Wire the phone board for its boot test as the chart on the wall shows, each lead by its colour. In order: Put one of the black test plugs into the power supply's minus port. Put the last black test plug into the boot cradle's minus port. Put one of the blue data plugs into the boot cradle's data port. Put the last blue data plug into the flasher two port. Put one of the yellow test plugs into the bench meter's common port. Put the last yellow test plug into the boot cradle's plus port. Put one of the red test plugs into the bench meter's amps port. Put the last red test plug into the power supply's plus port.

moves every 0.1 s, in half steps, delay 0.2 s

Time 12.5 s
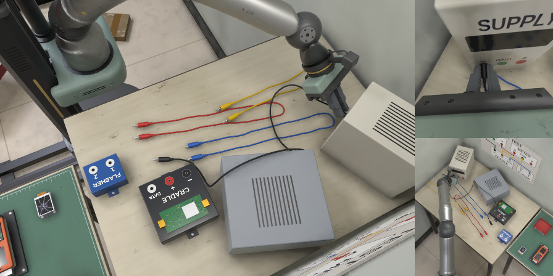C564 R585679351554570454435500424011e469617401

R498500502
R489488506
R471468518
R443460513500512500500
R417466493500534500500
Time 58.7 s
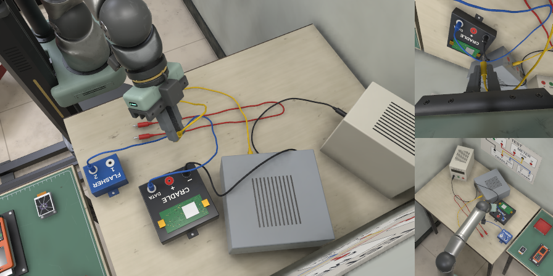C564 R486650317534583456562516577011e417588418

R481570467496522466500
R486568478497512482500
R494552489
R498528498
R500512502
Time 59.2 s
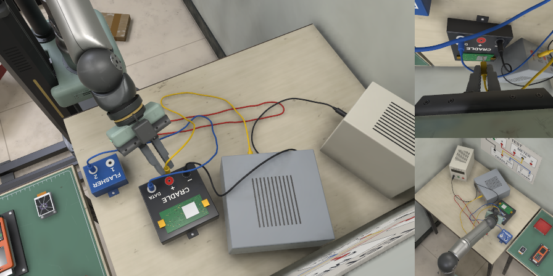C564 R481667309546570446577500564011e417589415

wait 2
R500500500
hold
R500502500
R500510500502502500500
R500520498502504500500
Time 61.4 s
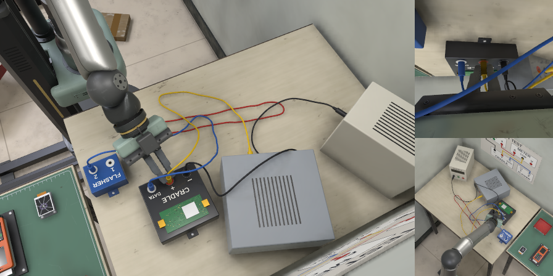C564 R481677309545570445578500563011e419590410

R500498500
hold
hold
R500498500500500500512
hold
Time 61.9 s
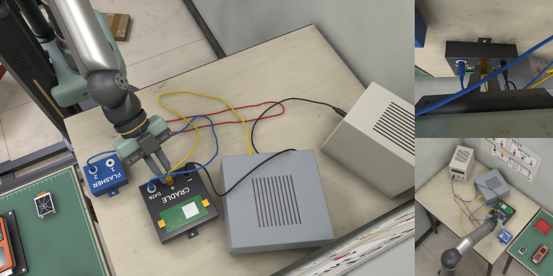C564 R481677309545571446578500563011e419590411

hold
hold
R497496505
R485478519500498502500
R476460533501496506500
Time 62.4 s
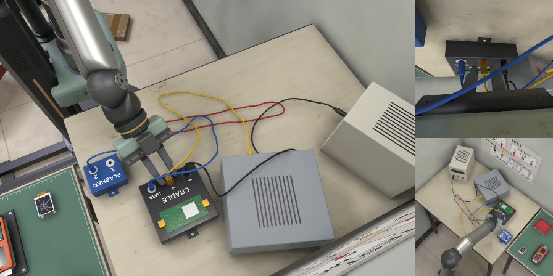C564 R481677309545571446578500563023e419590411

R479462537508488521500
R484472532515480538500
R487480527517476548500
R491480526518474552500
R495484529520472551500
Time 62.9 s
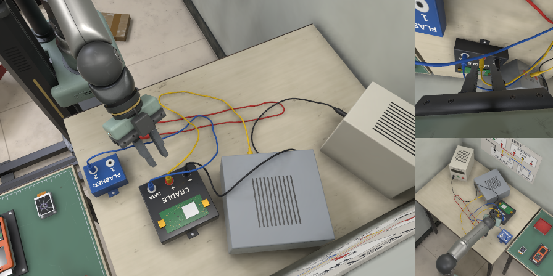C564 R476668318532585458566512574023e416588418

R501488535520472551500
R505492536520472553500
R505496536520472553500
R505500538520472551500
R505500538520472551500
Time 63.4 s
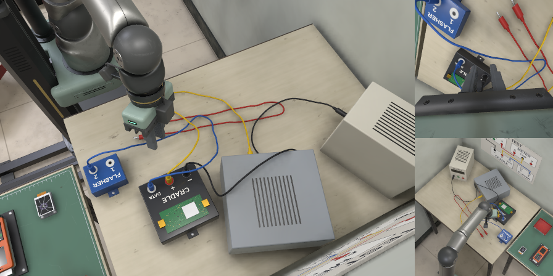C564 R476664327493598479535522591023e427591412

R505500536518472552500
R502502534518472552500
R502504532520472551500
R504508530520472551500
R501518526517476546500
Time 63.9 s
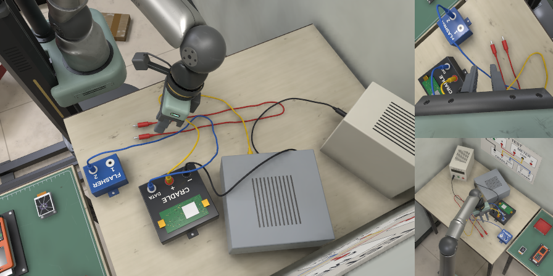C564 R476664337451587489500513599023e441597406

R496532521513480536500
R490538512508488523500
R487538505504496509500
R489526498
R496510499
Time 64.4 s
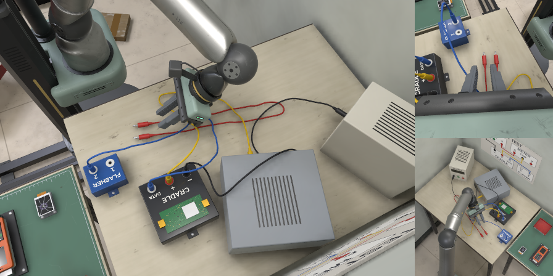C564 R475672342430571488482499598023e450602404

hold
hold
R483516497
R468532494
R464538493
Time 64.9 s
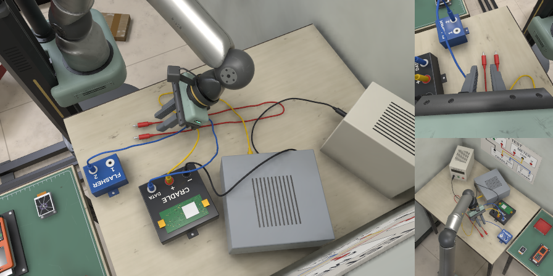C564 R473675341430571488482499598023e450602404

R468540494
R475536495
R481532498
R487524498
R491516498
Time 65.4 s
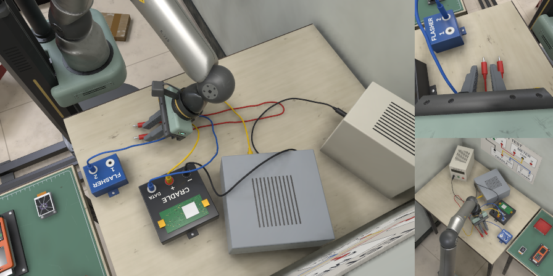C564 R465685340430571488482499598023e449602403

R496510499
R498506500498498500500
R500504500
hold
R500504500502500500477
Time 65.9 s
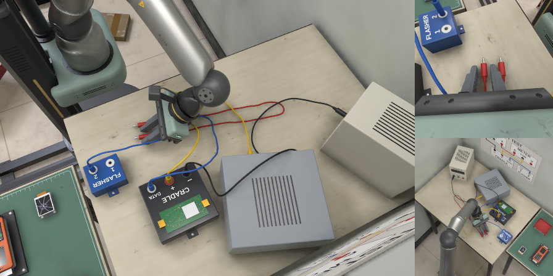C564 R464688340430570487482500598023e449602403

hold
hold
hold
R500500500
R504474499
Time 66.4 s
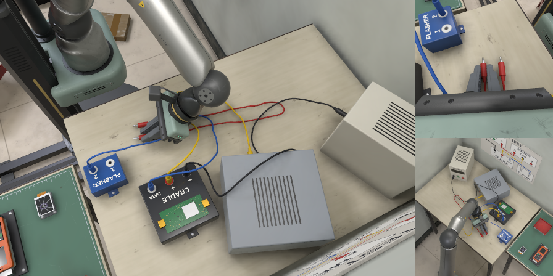C564 R464688340430571487482500598011e449602403

R509444496
R519436494
R527448493
R517470495
hold
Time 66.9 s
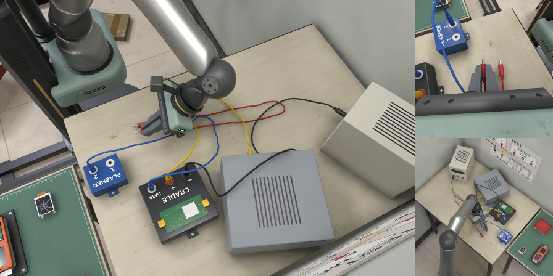C564 R468675338431571487482500598009e448601404

R500500500
hold
R504498501
R516484511500494500500
R534470520500484500500
R561474521498464500500
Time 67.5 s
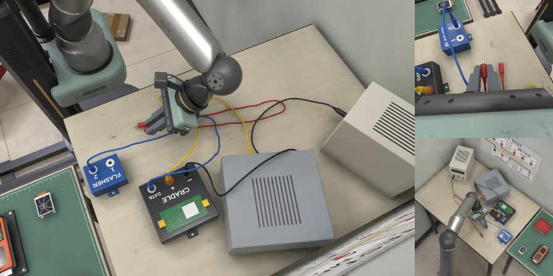C564 R469674339430571487481500598011e448601405

R583486517500448500500
R591490509500442500500
R593490498500440500500
R597492496500440500500
R597492494500440498500
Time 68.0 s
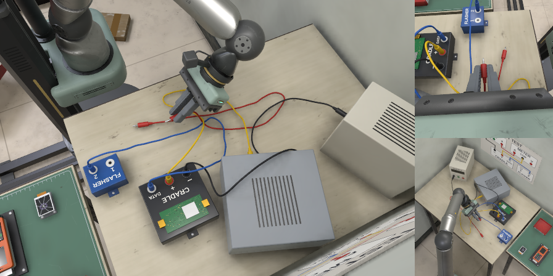C564 R489668342442571460443500582011e450600411

R598492489500440498500
R597492487500440498500e504502497
R599494483500440498500e502502491
R595494476500442498500
R590510469498442500500
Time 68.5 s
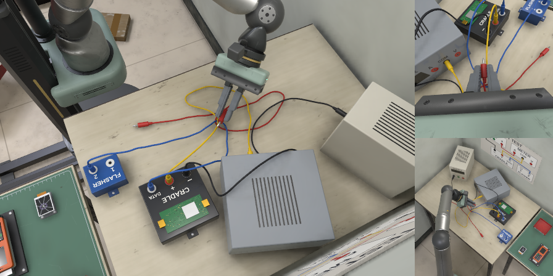C564 R516666340473571435407500537011e452601412

R577530465498446500500
R549548470500464498500
R520556478502482498500
R504546487
R499526494
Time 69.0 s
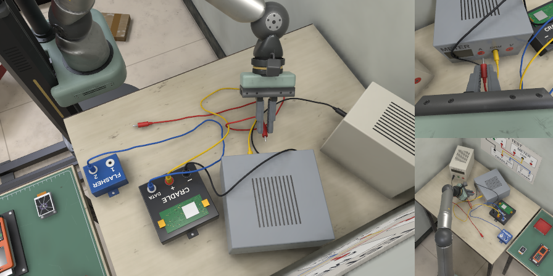C564 R536673332504570429400500494011e455604407

R498512498500500500500
hold
hold
hold
R500502490
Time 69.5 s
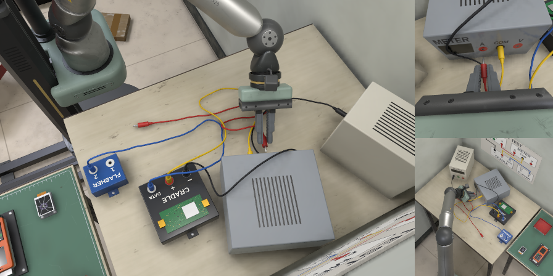C564 R536678331506571429400500492011e456604407

R500504480
R500502478
R501500484
R501500485
R501500485
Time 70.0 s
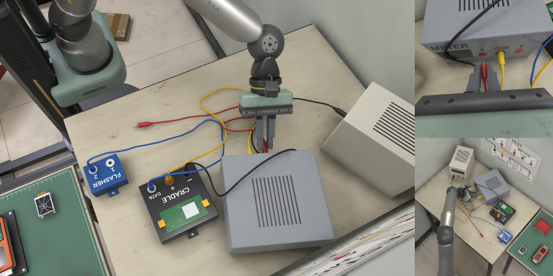C564 R536679327505571429400500492011e456605405

R501500485
R501500485
R501500485
R501502484
R501502482
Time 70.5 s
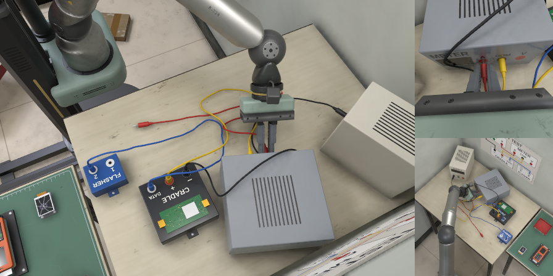C564 R536679324505571430400500492011e457607403

R502504477
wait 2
R500502490
R501502494
R500502498
R498500502
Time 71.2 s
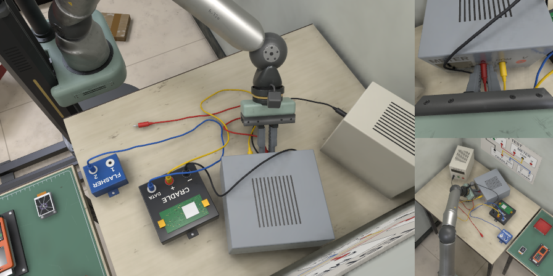C564 R537679322505571430400500492011e458607402

hold
hold
hold
R498500502500500500512
hold
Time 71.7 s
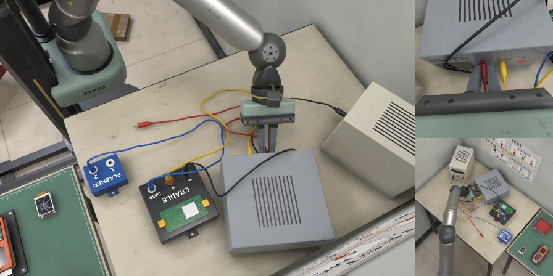C564 R537679322506571429400500492011e457607403

hold
hold
R498490511
R494470532500502500500
R472458546500514500500
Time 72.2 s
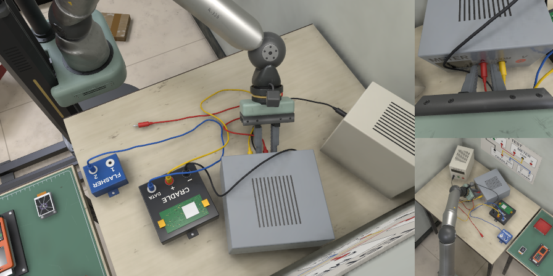C564 R536679323506571429400500492023e457606404

R442464546500534500500
R424476539500550500500
R421486532500558500500
R420492528500562502500
R419494526500562502500
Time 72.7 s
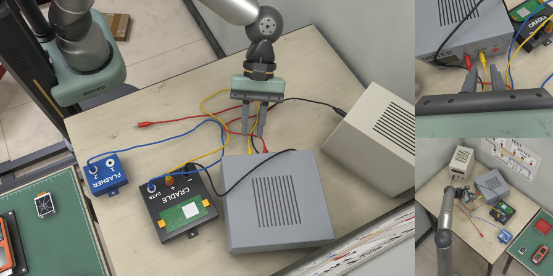C564 R523670334486571430402501520023e453601411

R421496525500562500500e503504493
R422496527500562500500
R421498525502562502500
R424498527502560502500
R424500527500560500500
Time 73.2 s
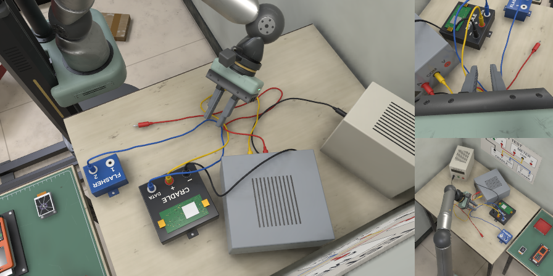C564 R501668341450571449429501571023e453602410

R424502527500562500500
R425506525500554502500
R427514522500540502500
R438520518500524500500
R460528506
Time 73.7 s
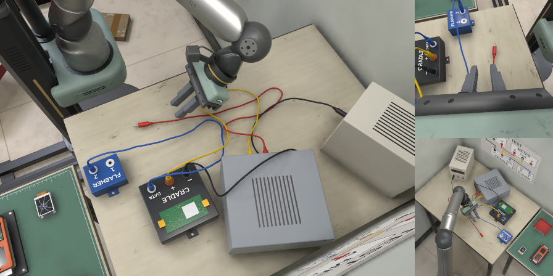C564 R480669349432571482475501597023e449600409

R482524501502502500500
R496512499
hold
hold
hold
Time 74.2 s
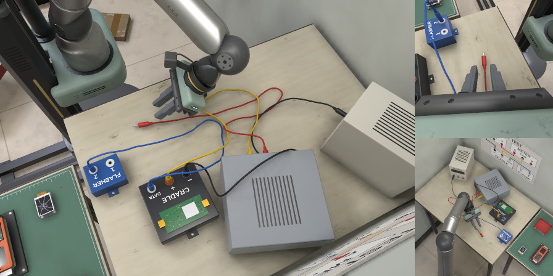C564 R473674350431571487482500598023e447599409

R483514497
R468530494
R466538494
R470540493498498500500
R475536495
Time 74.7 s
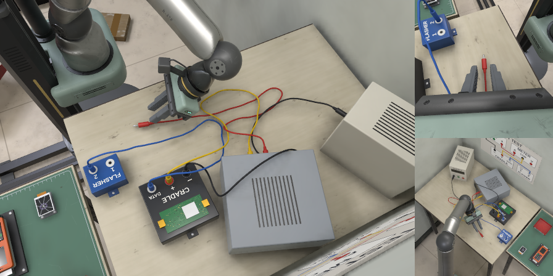C564 R468680349431571487482500598023e446598408

R481530498
R489522498
R491516498
R496510499
R500506500
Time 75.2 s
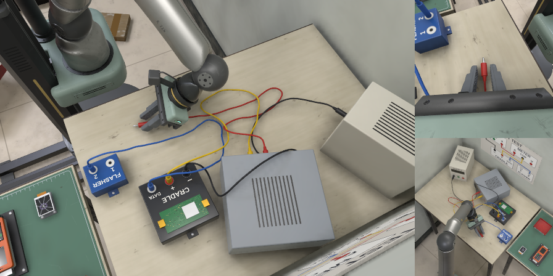C564 R463687348431571486481501598023e446599408

R500504500502500500477
hold
R500504500500500500500
hold
R500498500
